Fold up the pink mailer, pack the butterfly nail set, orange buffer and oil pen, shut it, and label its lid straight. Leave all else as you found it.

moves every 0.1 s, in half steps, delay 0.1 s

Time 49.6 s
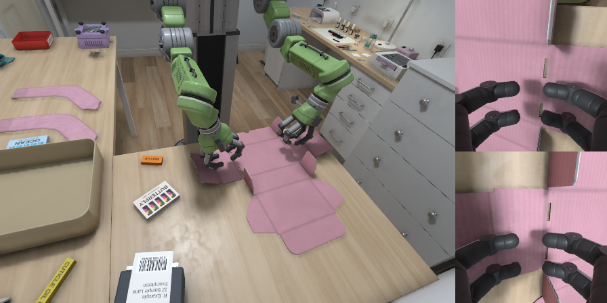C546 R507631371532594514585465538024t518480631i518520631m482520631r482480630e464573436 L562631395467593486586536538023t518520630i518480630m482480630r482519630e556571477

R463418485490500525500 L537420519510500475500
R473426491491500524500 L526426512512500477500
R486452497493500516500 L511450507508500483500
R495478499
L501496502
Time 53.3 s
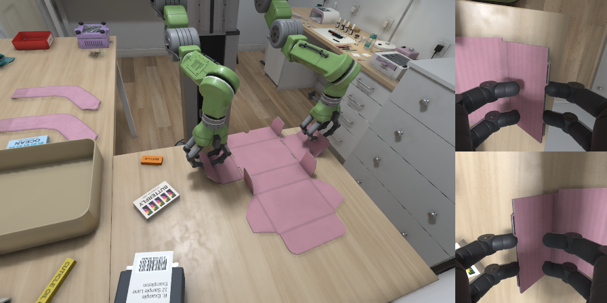C546 R492631366487599494592515537025t518479631i518520631m482520631r482479631e468574439 L589631405510599504592490537025t519521631i518480630m482480630r482521631e557570475

R527494514504500495500t500504499 L470490490502498496500r500496499
R530496515508500486500r500503500 L469490488499498505500
R529492513509500473500 L468488489493500519500t500499500
R528496516515500463500 L468490489487500533500r500499500
R527500514519500454500t500501501r500501500 L470494490480500547500
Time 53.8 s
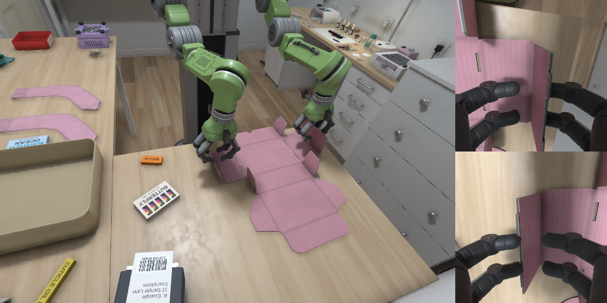C546 R499628368493600497592507538022t518482629i518520631m482520631r482482631e469573439 L582629402510599504592489537022t519518630i518480630m482480630r482518630e555569474

R526498512522500447500t500500501r500499500 L472498489476500557500t499500500r500500501
R522504513523500446500 L473502491475500559500
R520506509521500450500t500499500 L476506491478500553500
R522514510r500499500 L474514492486500532500t500501500r500500499
R525520510502500492500t500499500r500499500 L473520491496500509500
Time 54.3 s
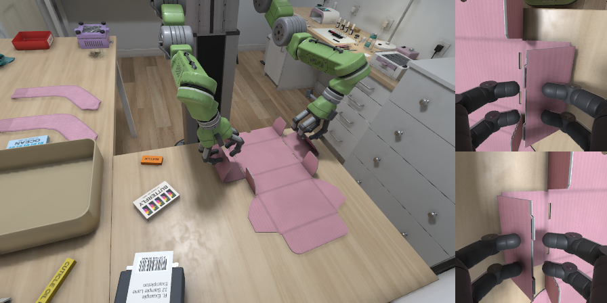C546 R507629372535592515586462535022t518482631i518520631m482520631r482481631e463572437 L574628399465593486586538535022t518518630i518480630m482480630r482519631e561569477

R524524513498500504500r500499500 L474524492502500496500
R521524511497500507500t500499500 L478524495503500493500
R515522510497500507500 L481522495501500495500
R511518507497500507500 L486516497501500495500
R502492503 L498492501501500495500
